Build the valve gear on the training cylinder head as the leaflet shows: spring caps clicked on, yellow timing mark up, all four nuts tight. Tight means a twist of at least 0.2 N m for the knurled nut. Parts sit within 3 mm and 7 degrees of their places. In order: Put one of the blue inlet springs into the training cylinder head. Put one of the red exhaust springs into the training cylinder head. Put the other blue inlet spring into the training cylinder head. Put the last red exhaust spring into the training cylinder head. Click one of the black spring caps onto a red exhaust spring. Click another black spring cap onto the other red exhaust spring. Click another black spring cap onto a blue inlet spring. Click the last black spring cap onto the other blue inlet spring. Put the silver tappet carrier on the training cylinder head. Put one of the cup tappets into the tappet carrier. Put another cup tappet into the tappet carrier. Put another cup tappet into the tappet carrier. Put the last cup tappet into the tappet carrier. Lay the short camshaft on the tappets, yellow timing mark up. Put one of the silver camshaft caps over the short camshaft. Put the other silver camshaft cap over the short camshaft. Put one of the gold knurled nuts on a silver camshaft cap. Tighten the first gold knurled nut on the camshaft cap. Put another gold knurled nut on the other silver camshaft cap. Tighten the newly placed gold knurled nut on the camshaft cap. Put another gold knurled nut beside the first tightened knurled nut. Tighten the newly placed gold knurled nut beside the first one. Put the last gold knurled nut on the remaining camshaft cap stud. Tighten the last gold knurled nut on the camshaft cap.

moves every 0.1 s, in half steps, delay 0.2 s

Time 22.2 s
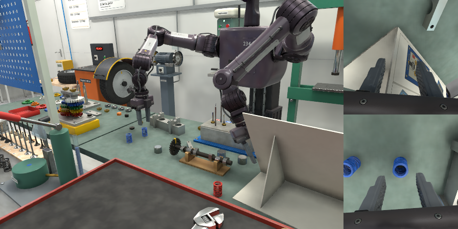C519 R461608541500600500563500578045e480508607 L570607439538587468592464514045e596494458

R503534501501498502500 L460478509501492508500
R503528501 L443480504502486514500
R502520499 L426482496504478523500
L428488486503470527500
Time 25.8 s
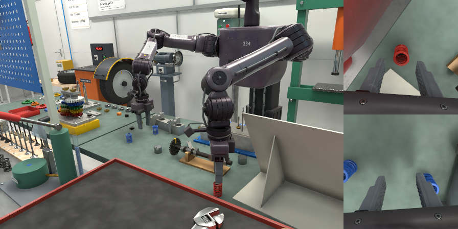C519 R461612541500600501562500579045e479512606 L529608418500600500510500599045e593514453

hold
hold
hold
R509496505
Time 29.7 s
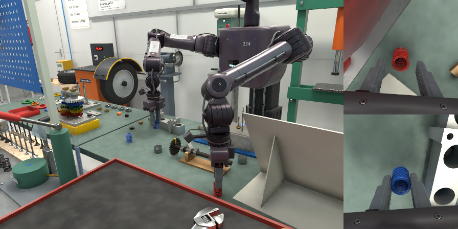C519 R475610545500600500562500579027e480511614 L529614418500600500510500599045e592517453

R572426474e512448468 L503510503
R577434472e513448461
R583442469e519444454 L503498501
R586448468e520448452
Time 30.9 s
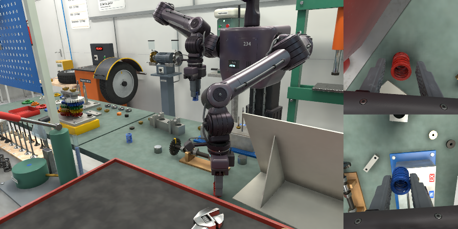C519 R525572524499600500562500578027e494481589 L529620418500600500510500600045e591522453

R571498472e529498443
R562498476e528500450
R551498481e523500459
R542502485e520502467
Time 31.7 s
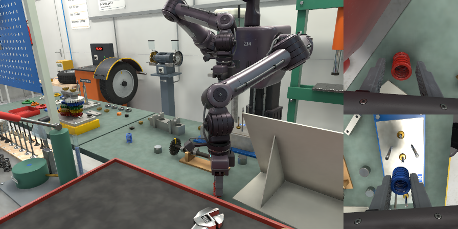C519 R552571512500600500562500579027e505479567 L529620418500600500510500600045e591522453

R499546503
R502542504
R502532504
R500522504
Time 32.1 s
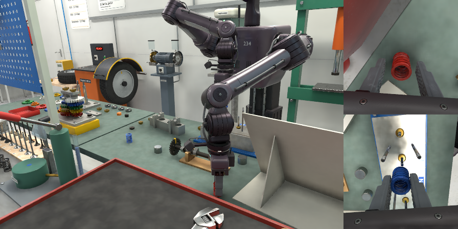C519 R553578512500600500562500579027e505483563 L529620418500600500510500600045e591522453

R500512504
hold
hold
hold
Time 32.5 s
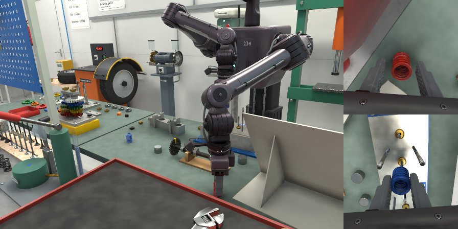C519 R553585512500600500562500579027e504486560 L529620418500600500510500600045e591522453

hold
hold
R499498503 L501498506
R498498505
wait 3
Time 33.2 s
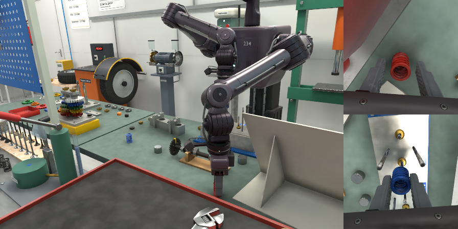C519 R553585512500600500562500579027e504486561 L529620418500600500510500600045e591522453

R500504504
R501508506
R501514506
R501518506e500506496
R500524504e499508494
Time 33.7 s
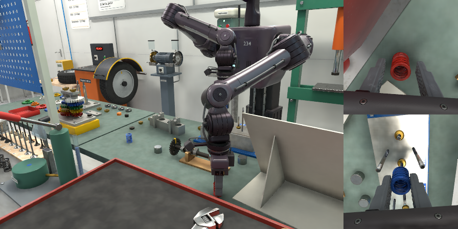C519 R553586513500600500562500579027e504487561 L529620418500600500510500600045e591522453

R499528503 L502496504
R501530502
R502530504
R502522504
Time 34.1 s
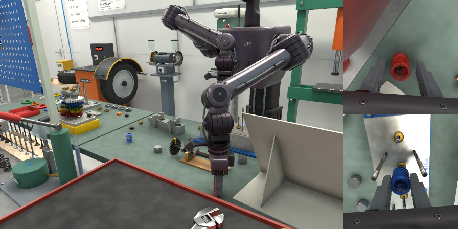C519 R553591513500600500562500579027e504489559 L529619418500600500510500600045e591522453

R499516503
R499512503
R502510504
R501506502
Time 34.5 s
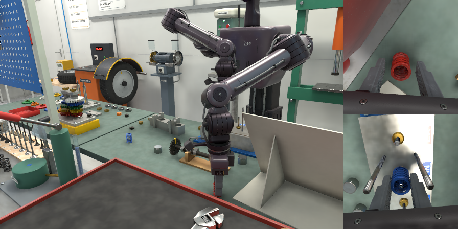C519 R553596513500600500562500579027e504492556 L529619418500600500510500600045e591522453

R499504503
R499504503
hold
hold
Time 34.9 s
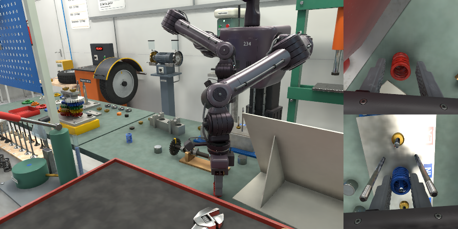C519 R553599513500600500562500579027e504493556 L529619418500600500510500600045e591522453

hold
R502500504500500500519 L502498504500498500460
L502498504500498500460
L502498504500500500460
R499498503
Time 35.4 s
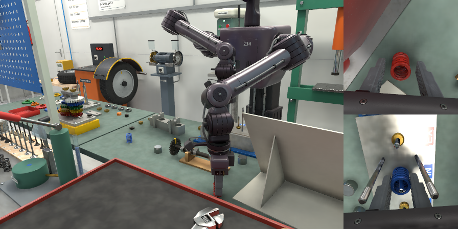C519 R553599513500600500562500579027e504493555 L529619418500600500510500600045e591522453

L502498504500500500460
hold
hold
R501494502 L502494504
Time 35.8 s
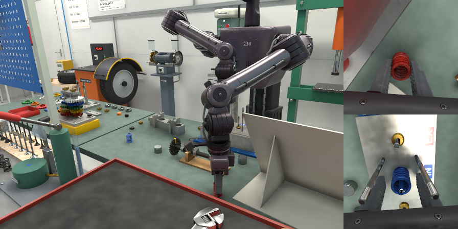C519 R553599513500600500562500579046e504493555 L529620418500600500509500600027e591522453

R502474504 L502472504
R500448504 L502446504
R495422504e498458534 L502422505
R492410506e499452542 L502406505
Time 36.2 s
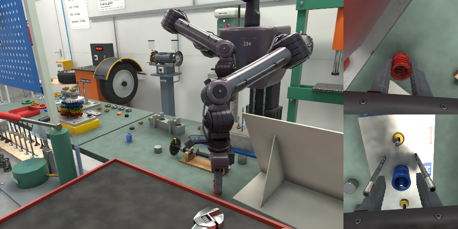C519 R553595513500600500562500579046e504492556 L529616418500600500509500600026e591521453

R485418507e497460543 L502402504
R478434505e494472540 L502408505
R465458505e488484536 L502418504
R453482504e481496531 L499428503
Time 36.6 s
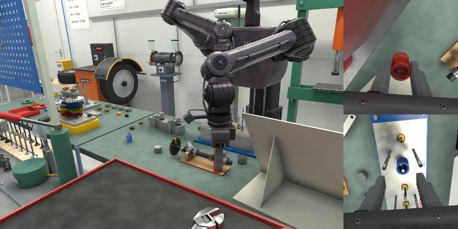C519 R551579513500600500562501579046e503483565 L529598418499600500509500600026e594510453

R434504506e474504534 L499438503e485464520
R416518509e469512538 L502448504
R405526512e465518540 L503460507
R398530513e467520539 L504470514
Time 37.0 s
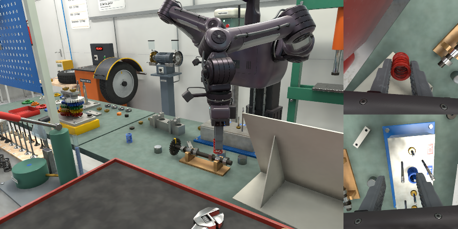C519 R538575514500600500562500579046e500481573 L529581418500600500509500600026e594502456

R398534511e471520537 L503482527499492498500e505482506
R398534511e475522531 L506492543499480498500e516480502
R398534513e477522528 L510494566500460500500e529480496
R398534513e481522522 L512492585500442500500e533478496
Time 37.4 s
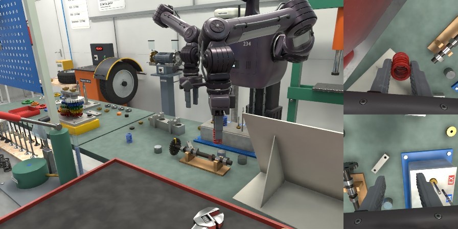C519 R515582517501600500562500579046e493485582 L529576422500600500505500600026e595497457

R398534511e483522516 L511490596500432500500e529476500
R398534511e479534512 L511490602500426500500e521478504
R398536511e477542508 L511492602500424500500e517478508
R398536511e478546505 L511492602503424501500e510482508
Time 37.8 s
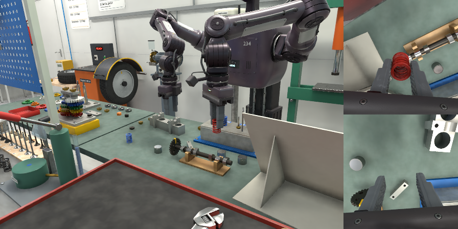C519 R492590519500600500562500579046e488490588 L532574440500600499461501592026e603491456

R398534511498502501500e480546500 L511492602502424499500e504482509
R399534510e484548494 L511492602500424500500e495486509
R403534509e489546485 L513492602500424500500e492484512
R407534509e494540476 L512492600502424499500e489486514
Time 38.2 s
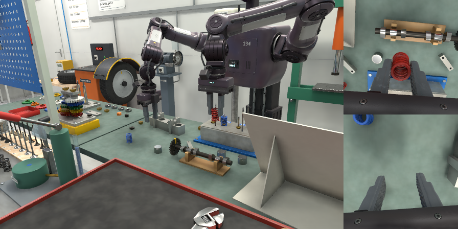C519 R469598522501600500562500578046e484499591 L534573463500600499417500556026e608486457

R420528508e495540474 L512492600502424499500e482482519
R434522506e497538473 L513494602500426500500e477488517
R455520503 L513494602500426500500e471498513
R473516503 L512494600503426501500e470490520
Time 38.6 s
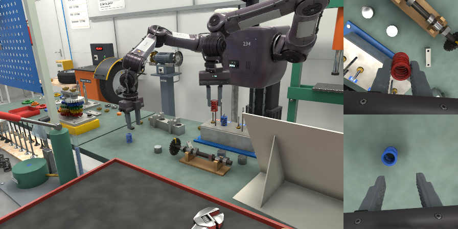C519 R449606524501600500562500578046e481508588 L537571485500600499400500502026e606482461

R487508501 L513494593503430501500e470488525
L512494585500436500500e465498520
L510496575500444500500e463506515
L509496564502450499500e466506513
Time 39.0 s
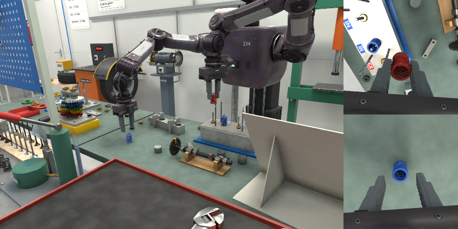C519 R443609525501600499562500578046e481512585 L540570506500600499413500450026e601480465

L509498553502460499500
L506500543501472502500
L506506528501486502500
L505516515
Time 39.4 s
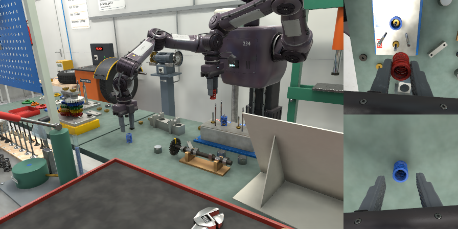C519 R443609525500600499562500578046e481512585 L541570519501600499435500424026e593480469

L505532506
L503546501500500500500
L502548499
L504542500
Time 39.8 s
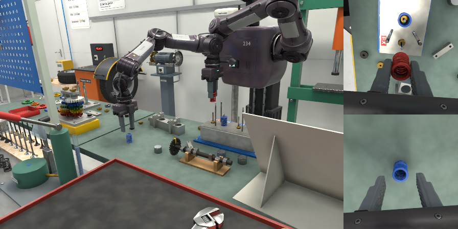C519 R444609525500600499562500578046e481512585 L542575523500600500438500421026e590483469

L504534500e487514499
L504524500e492508501
L504512500
hold
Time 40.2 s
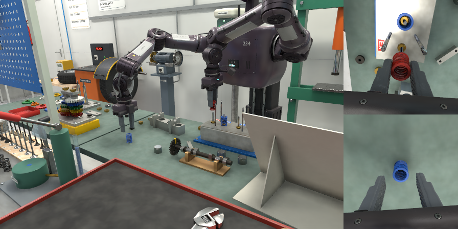C519 R443609525500600499562500578046e481512585 L542584522500600500438500421026e586487469

hold
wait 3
R506498499 L503498497
hold
R505498498
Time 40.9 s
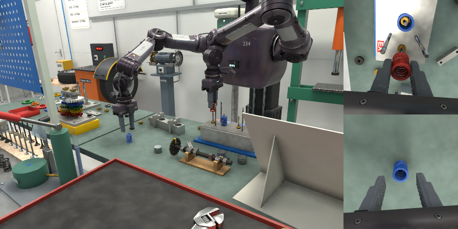C519 R444609525500600499562500578046e481512585 L542585522500600500438500421026e585488469

hold
hold
R503502501 L502502499
R503508501 L502508499
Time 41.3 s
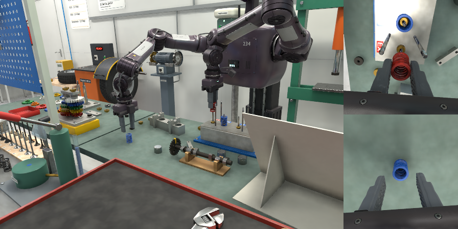C519 R444609524500600499562500578046e481512585 L542585522500600500438500421026e585488469

R504510500 L503514501
R504512500 L503518501
R504514500 L504522498
R503514501 L504528498
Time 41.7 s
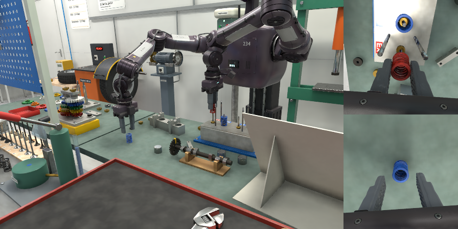C519 R444611524500600499562500578046e481513585 L542587522500600500438500421026e585489469

R503514501 L504530500
R504514500 L503528501
R504512500e500520491 L503522501
R503510501e500522491 L503516501
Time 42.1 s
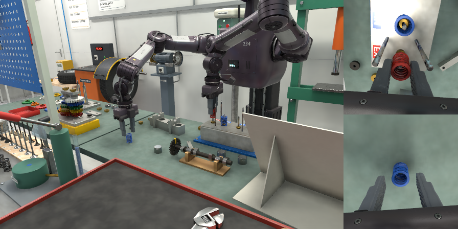C519 R444614524500600499562500578046e481515584 L542593522500600500438500421026e582492469

R503510503e500518491 L503512501
R503508501 L504510500
R503508501 L504508498
R504508500 L502506499
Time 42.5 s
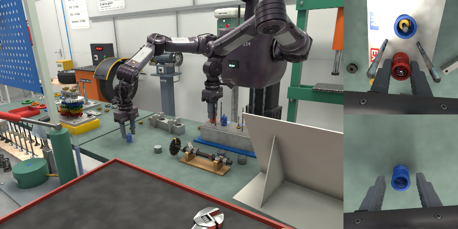C519 R444617524500600499562500578046e481518584 L541598522500600500438500421026e580494469

R504504500501500502500 L503502501
R503502501 L503502501
R503500501
hold
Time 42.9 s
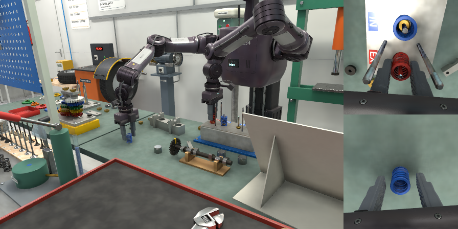C519 R444619524500600500562500578046e481519583 L541599522500600500438500421026e579495469

hold
R504498500500498500460 L504500500500498500518
R504498500500498500460
R503498501500500500460 L504500500500500500500
R503498501500500500460
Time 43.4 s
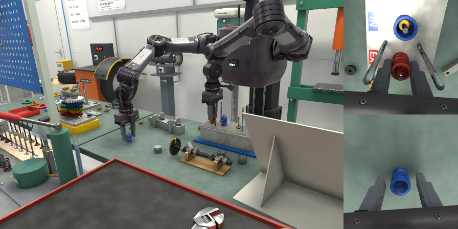C519 R444620524500600500562500579046e481519583 L541599522500600500439500421026e579495469

hold
hold
hold
L502494499
